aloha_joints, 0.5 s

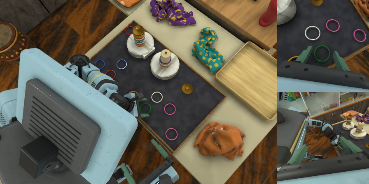R joints 77 33 0 139 -64 89 4, 304 -128 356, -3 92 -40, 100 2 -4, 110. L joints 77 31 -69 131 -149 91 55, 437 52 39, 50 -26 -83, -47 -88 -1, 72. Torso joints 384. Base. Camera 353 -151 1004, 11 29 -95, 80 -59 -9
[1.343, 0.543, -1.213, 2.289, -2.604, 1.585, 0.954, 0.65, 1.344, 0.584, 0.001, 2.430, -1.113, 1.548, 0.063, 1.00, 0.384, 0.000, 0.000, 0.000]

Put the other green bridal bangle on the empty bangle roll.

[1.318, 0.549, -1.231, 2.270, -2.640, 1.551, 0.948, 0.65, 1.344, 0.584, 0.001, 2.430, -1.113, 1.548, 0.062, 1.00, 0.384, 0.000, 0.000, 0.000]
